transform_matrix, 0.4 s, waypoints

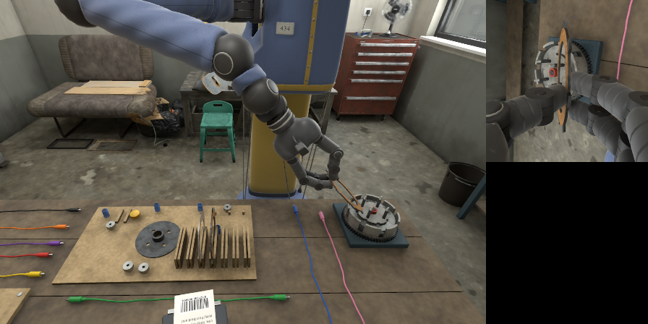R 733 14 200, 8 68 -73, 7 -74 -67, 0, tips 0 -10 175, 15 10 177, -15 9 177. Base. Camera 1228 -191 579, -82 -1 -57, -2 100 1
matrix: 0.994 0.071 0.085 0.733 -0.006 -0.735 0.678 0.014 0.110 -0.674 -0.730 0.200; gripper: 0.000; thumb: 0.000 -0.010 0.175; index: 0.015 0.010 0.177; middle: -0.015 0.009 0.177
base: 0.000 0.000 0.000

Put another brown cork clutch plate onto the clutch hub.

matrix: 0.999 0.025 -0.027 0.712 0.036 -0.456 0.889 0.114 0.010 -0.890 -0.456 0.158; thumb: 0.000 0.016 0.161; index: 0.015 -0.010 0.168; middle: -0.015 -0.010 0.168
base: 0.000 0.000 -0.001
